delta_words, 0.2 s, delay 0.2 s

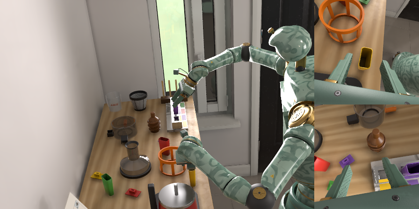R -3 863 1682, -65 76 -2, -5 -1 100, 59. L 42 914 1236, 3 76 65, 100 0 -5, 54. Base. Camera 1040, -5 46 89, 99 10 0

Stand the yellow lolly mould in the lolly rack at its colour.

R right 0 L right 2 down 37 away 19 ccw 1 close 6 B500500500
